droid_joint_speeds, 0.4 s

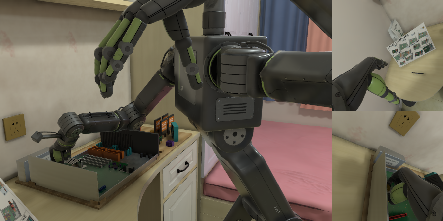R joints 34 23 -46 92 2 -108 99, 503 -222 66, 3 2 -100, 42 -91 0, 8, tips 17 31 124, 17 63 125, 6 44 63, -11 43 56, -22 42 51. L joints 89 104 -40 120 104 -96 21, 284 431 473, 0 -2 -100, -100 0 0, 96, tips 15 12 123, 21 -106 124, 4 -106 125, -13 -107 122, -28 -104 102. Torso joints 458. Base. Camera 356 795 531, -23 -94 -25, -97 24 -1

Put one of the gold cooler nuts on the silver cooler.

[0.01, -0.02, 0.00, -0.02, -0.02, -0.03, 0.05, 1.00, 0.000, 0.000, 0.000, 0.000, 0.000, 0.000, 0.000, 0.000, 0.000, 0.000, 0.000, 0.000, 0.000, 0.000, 0.000, 0.00, 0.00, 0.00, 0.00, 0.00, 0.00, 0.00, 0.00, 0.000, 0.000, 0.000, 0.000, 0.000, 0.000, 0.000, 0.000, 0.000, 0.000, 0.000, 0.000, 0.000, 0.000, 0.000, 0.000, 0.000, 0.000, 0.000]
